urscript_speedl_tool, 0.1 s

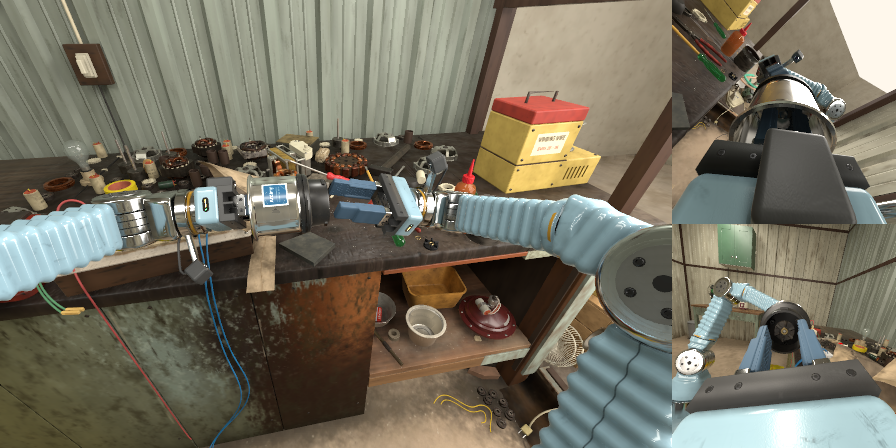R 8 224 392, -93 -27 -26, -18 -30 94, 39. L -69 225 379, 98 0 18, 14 -66 -74, 20. Camera 416, 0 57 82, 100 0 0

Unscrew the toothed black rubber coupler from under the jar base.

speedl(in_tool([0.003, 0.001, -0.005, 0.07, 0.65, 0.01]), a=5) # right
rq_move(196) # right
speedl(in_tool([0.000, 0.000, 0.000, 0.00, 0.00, -1.56]), a=5) # left
rq_move(226) # left
